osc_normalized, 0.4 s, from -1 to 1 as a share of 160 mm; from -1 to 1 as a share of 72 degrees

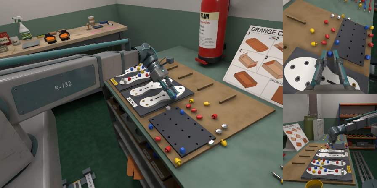R 626 206 80, 20 -69 -69, -90 -41 15, 17. Base. Camera 252 -359 525, 31 78 -54, 89 -44 -12

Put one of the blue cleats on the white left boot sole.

[-0.066, 0.337, -0.058, -0.076, -0.149, 0.063, 1.00, 0.000, 0.000, 0.000]
